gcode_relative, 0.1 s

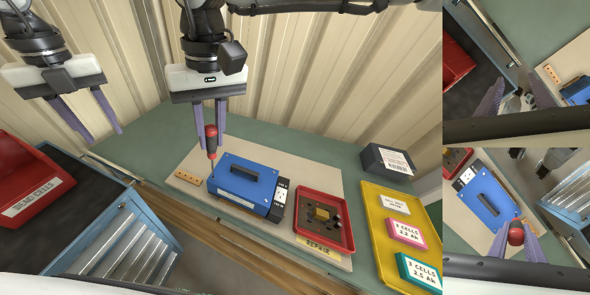R 403 71 259, 0 0 -100, -41 91 0, 29. L 399 349 256, 0 0 -100, 68 -74 0, 53. Base. Head 8 45. Camera 150 11 498, 70 10 -71, 14 -99 0

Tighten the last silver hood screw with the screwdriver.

T1 G91 G1 X0.0 Y0.1 Z0.0 A-0.3 B0.0 C-12.7 S0.0
